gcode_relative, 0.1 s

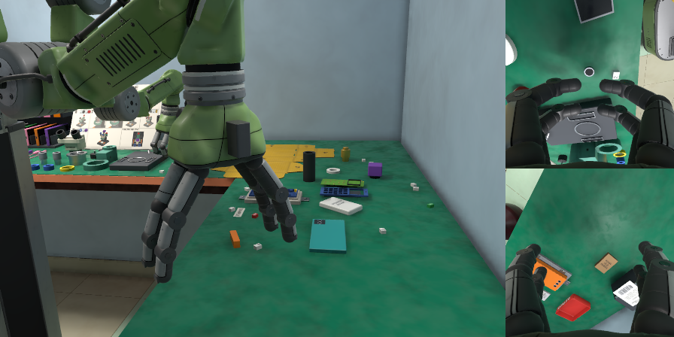R 450 -428 202, 0 0 -100, 84 54 0, 126, tips 18 -74 147, 18 74 147, -18 74 147, -18 -74 147. L 161 598 52, -15 7 -99, -42 -91 0, 21, tips 18 19 130, 18 -18 131, -18 -18 131, -18 18 131. Base. Camera 495 -839 398, -2 96 -27, 100 2 -3

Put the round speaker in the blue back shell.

T2 G91 G1 X-3.4 Y2.2 Z-11.4
